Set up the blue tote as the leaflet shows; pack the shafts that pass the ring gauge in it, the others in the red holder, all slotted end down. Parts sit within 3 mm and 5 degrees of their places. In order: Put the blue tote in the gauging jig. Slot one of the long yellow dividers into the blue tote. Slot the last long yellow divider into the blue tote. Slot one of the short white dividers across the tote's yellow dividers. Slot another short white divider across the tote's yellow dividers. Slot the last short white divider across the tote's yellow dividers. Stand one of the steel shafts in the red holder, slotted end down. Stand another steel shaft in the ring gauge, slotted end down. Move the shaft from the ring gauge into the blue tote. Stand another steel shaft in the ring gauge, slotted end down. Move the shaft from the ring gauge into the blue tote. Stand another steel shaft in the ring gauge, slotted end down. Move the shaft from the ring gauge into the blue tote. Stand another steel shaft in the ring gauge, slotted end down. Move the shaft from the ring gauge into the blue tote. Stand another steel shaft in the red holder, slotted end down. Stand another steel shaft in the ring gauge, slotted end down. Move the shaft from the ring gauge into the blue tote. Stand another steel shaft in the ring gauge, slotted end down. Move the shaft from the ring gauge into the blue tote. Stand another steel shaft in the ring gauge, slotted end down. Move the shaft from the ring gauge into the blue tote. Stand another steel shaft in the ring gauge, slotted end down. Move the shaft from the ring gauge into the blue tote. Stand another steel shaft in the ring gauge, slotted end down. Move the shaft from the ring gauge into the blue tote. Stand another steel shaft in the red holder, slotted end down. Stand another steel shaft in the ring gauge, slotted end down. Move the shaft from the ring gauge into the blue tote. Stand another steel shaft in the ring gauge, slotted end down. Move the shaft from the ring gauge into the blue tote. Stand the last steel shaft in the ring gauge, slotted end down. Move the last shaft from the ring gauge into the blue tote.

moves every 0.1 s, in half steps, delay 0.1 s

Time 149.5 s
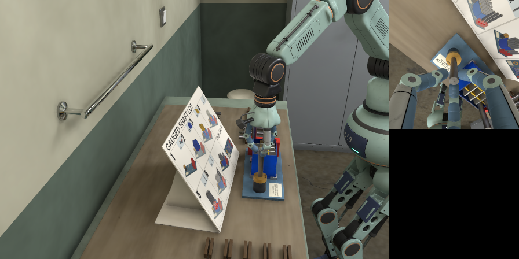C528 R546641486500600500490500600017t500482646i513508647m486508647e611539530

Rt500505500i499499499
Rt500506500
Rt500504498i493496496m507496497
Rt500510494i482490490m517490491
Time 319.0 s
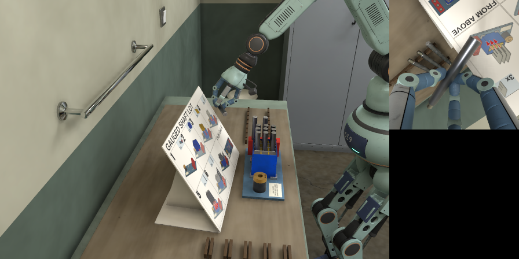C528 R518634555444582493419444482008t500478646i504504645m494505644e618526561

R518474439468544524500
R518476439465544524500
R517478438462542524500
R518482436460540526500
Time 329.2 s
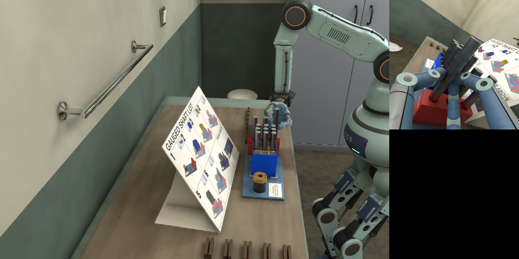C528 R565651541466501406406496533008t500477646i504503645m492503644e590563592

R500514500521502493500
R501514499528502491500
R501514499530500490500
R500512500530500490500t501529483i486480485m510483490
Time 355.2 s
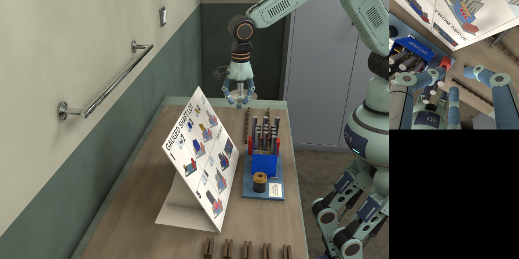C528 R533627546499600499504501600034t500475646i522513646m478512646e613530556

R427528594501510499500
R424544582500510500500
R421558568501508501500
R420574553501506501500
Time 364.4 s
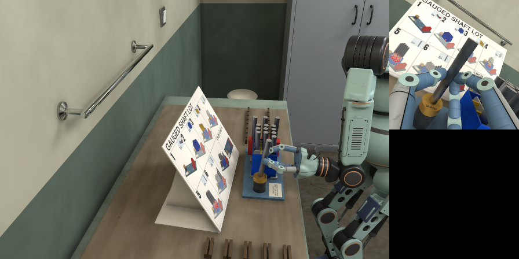C528 R551650489402486517517500599007t500478646i505504645m494504645e615573495

R500502500500500497500
R496500501499500490500
R492500503499500484500
R489498503497500483500
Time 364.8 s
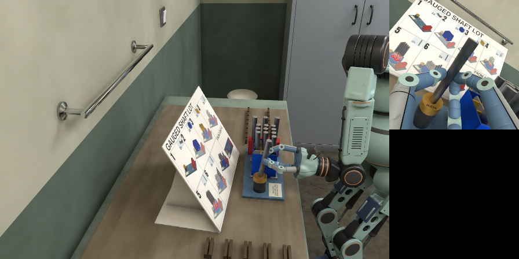C528 R550650489402490517517500599007t500478646i505504645m495504645e616572495

R489498503497500483500
R492498500497500486500
R496498501497500492500
R499498501
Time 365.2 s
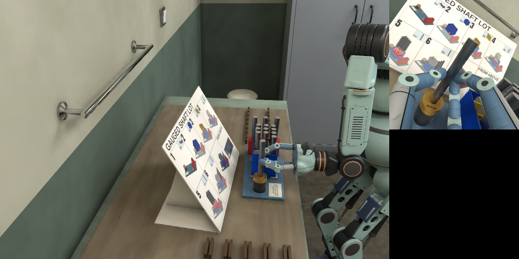C528 R548651489401501517517500599007t500478646i505504645m494504645e616566498

hold
hold
R500506500
R500516500
R500524500
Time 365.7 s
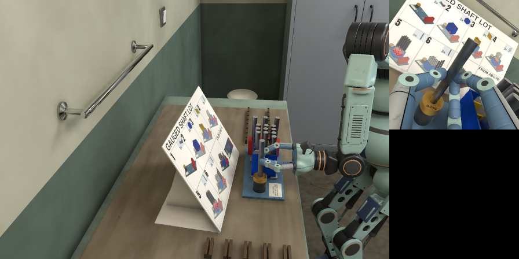C528 R548651489401502517517500599007t500478646i505504645m494504645e616565498

R500526500
R500524500
R500518500
R500508500
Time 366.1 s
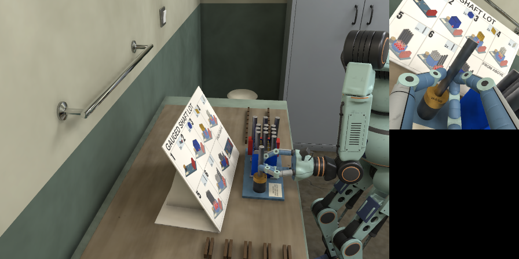C528 R548657489401502517517500599007t500478646i505504645m494504645e615570496

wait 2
Rt500513494i486491490m514492490
Rt500501500i499500500m501500500
R500498500t500498500i502501500m498501500
Rt500496500i503502500m497502500
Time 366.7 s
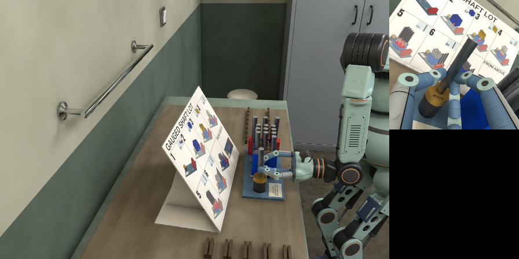C528 R548658489401502517517500599009t500477646i505505645m494505645e615571496

Rt500490499i514507500m486507500
R500496500t500488500i516508501m485508501
R503480500497496494500t500494500i515507501m486507501
R507466499493490484500t500502500
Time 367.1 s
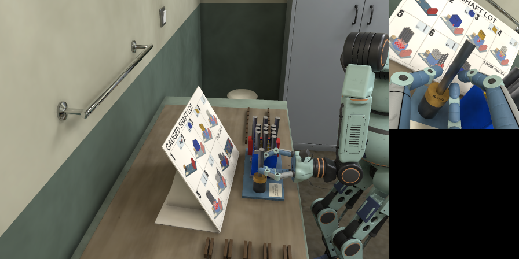C528 R548657489401502517517500599030t500468646i515510646m484510646e615571496

R514468500486484469500t500506500
R518478501479480456500t500505500
R518484501474478449500
R514488500472478446500
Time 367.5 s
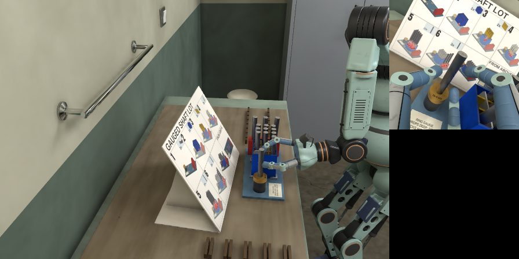C528 R551652488403523505507508599040t500471646i524514647m476514646e618552505

R508488503470482445500
R501484504472484444500
R496482504476484445500
R492480506481484445500
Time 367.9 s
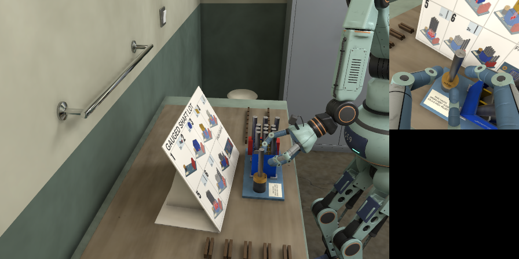C528 R553650488420557483500528596040t500472646i524514647m476514646e623533525

R486478506489484446500
R480476503496484451500
R477476503504482453500
R477474500511480455500
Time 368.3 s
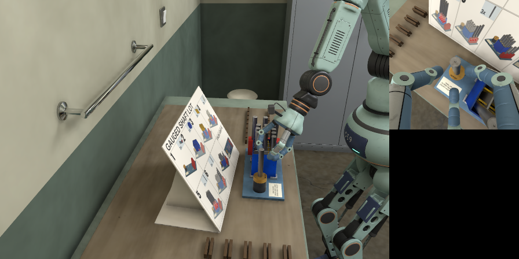C528 R552646489449581469502537593040t500472646i524514647m476514646e625525539

R477476497520482458500
R479478493528482460500
R482482490535482465500
R483484489538484470500
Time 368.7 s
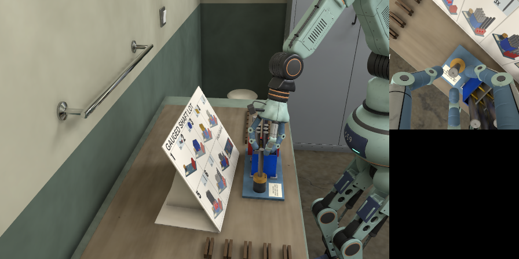C528 R549641488481595477498523597040t500472646i524514647m476514646e620528539

R487494490532488479500
R493504493523494486500
R499504496511498494500
hold
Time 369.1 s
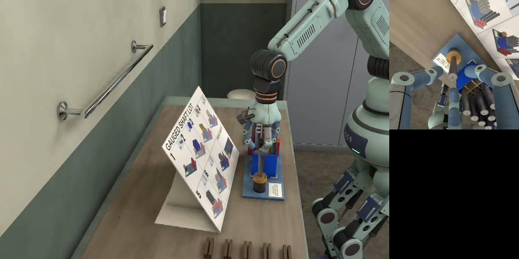C528 R546639487499600499491501600040t500472646i524514647m476514646e612538531

hold
hold
R500506497t500505500i496497500m504498500
R500508494
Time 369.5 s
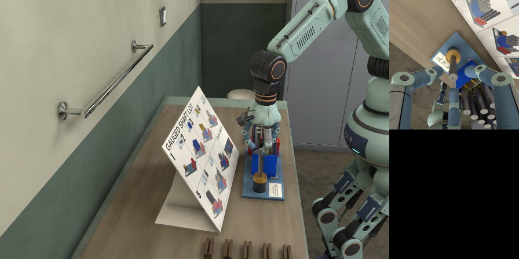C528 R547639487500600500491500600040t500472646i524514647m476514646e612538530

R499506496t500505500i496497500m504498500
Rt500505500i495498500m504498500
Rt500505500i496498500m504498500
Rt500505500i495498500m504498500
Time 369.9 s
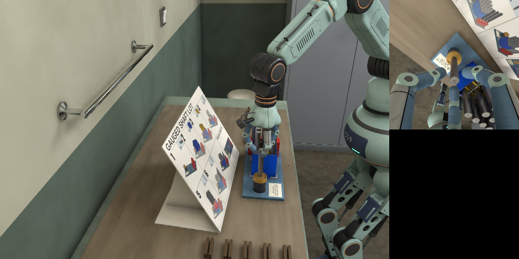C528 R546641486500600500491500600029t500478646i520511647m480512646e611539530

Rt500505500i496497500m504497500
Rt500505500i496497500m504497500
Rt500505500i495497500m504497500
Rt500505500i495497500m504498500
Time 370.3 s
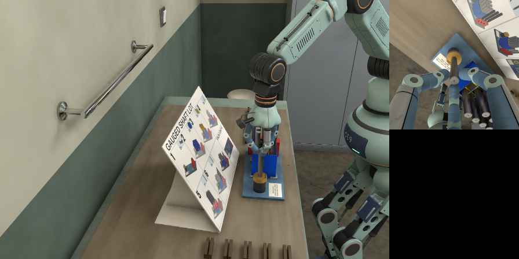C528 R546641486500600500491500600017t500484646i515508647m485509647e611539530

Rt500501500i497499500m504498500
Rt500503498i495497497m504498498
Rt500511494i485491490m514492491
Rt500519489i476487483m522487484
Rt500515492i481489487m518490488
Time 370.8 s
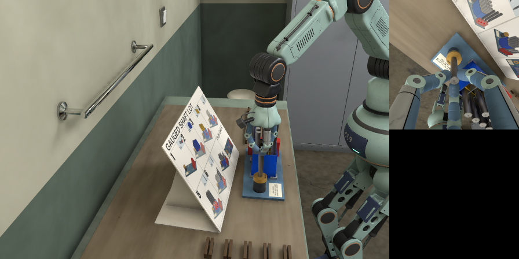C528 R546641486500600500491500600011t500487646i512506647m487507646e611539530

Ri481490488
hold
R503498500
R503494500
R501490499
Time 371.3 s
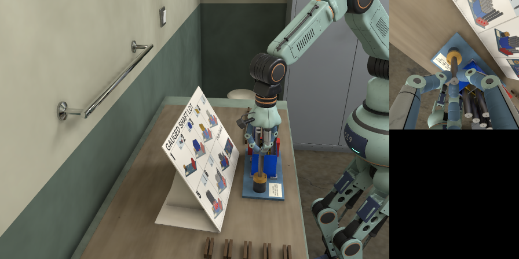C528 R547641486500600500491500600010t500488646i511506646m488507646e611539530

R500482500
R500476500
R500470500t500516491i479488486m520489487
R500472500t500518490i477487484m522488485
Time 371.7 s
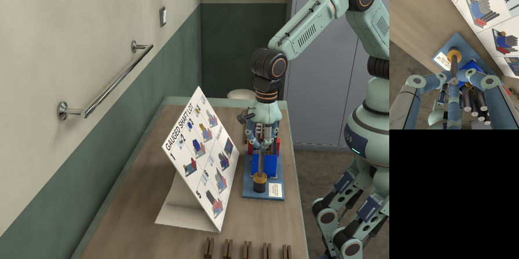C528 R547637486500600500491500600010t500488646i511506646m488507646e612538530

R500472500t500520488i475485481m525486482
R500470500
R500456500
R501444504t500519489
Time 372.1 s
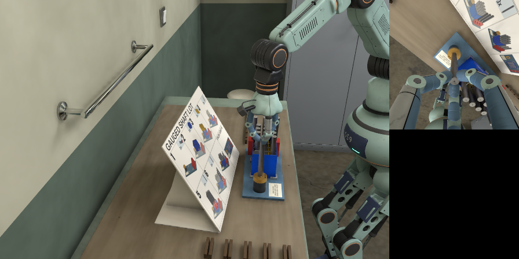C528 R547630486500600500491500600009t500488646i511506646m488507646e614536531

R507440521
R513442544
R519448569
R521454581
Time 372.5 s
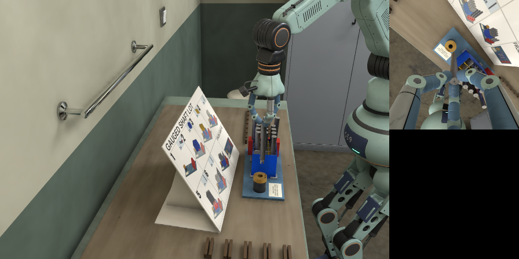C528 R548618493499600500491500600009t500488646i511506646m488507646e619530536

R520472565
R517492542
R510508518
R503512506501500499500
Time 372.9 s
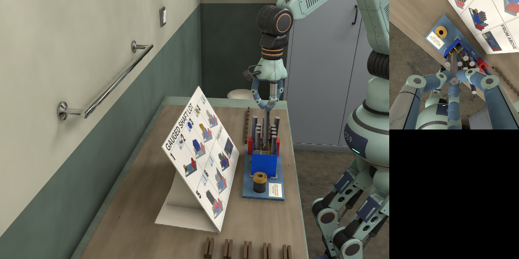C528 R552613505499600500491500600009t500488646i511506646m488507646e626523544

R500510500
hold
hold
hold
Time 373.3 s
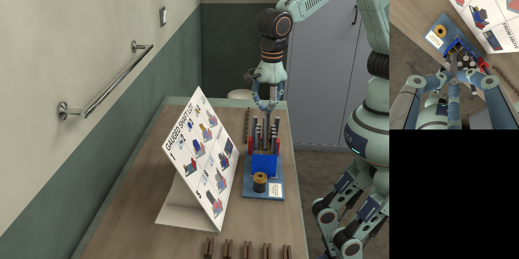C528 R553615505500600500491500600009t500488646i511506646m488507646e625523544

R500508497
R499524493503500500500
R497552494
R499574496
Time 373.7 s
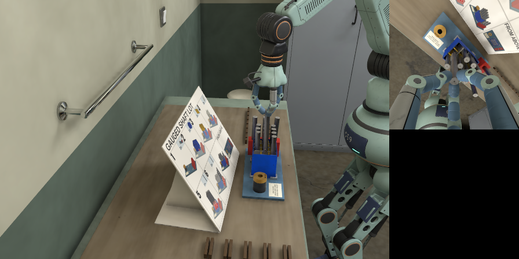C528 R552619505500600501491499600009t500488646i511506646m488507646e624524543

R501584499
R501578499
R500554500
R500530500
